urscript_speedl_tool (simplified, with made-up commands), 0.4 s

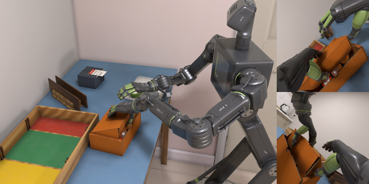R -61 848 1311, -71 64 -29, -54 -76 -36, 85, tips 15 -3 125, 21 97 126, 4 97 125, -12 98 122, -27 96 106. L -81 881 1198, -24 97 7, 80 24 -55, 73, tips 16 -18 125, 21 -106 124, 4 -104 125, -13 -105 121, -27 -101 104. Base. Camera 996, 0 52 86, 100 1 0

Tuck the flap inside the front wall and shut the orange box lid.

right: speedl(in_tool([-0.036, 0.011, -0.036, -0.03, -0.12, 0.10]), a=5)
right: rq_move(68)
right: set_thumb([0.000, 0.027, 0.000])
right: set_index([-0.002, -0.026, 0.000])
right: set_middle([0.000, -0.030, 0.000])
right: set_ring([0.000, -0.031, 0.000])
right: set_little([0.001, -0.030, 0.008])
left: speedl(in_tool([0.001, 0.002, -0.003, -0.07, 0.02, 0.00]), a=5)
left: rq_move(102)
left: set_thumb([0.000, 0.004, 0.001])
left: set_index([-0.002, -0.004, 0.000])
left: set_middle([0.000, 0.000, 0.000])
left: set_ring([0.000, 0.000, 0.000])
left: set_little([0.000, 0.000, 0.000])
set_base([0.000, 0.000, 0.000])
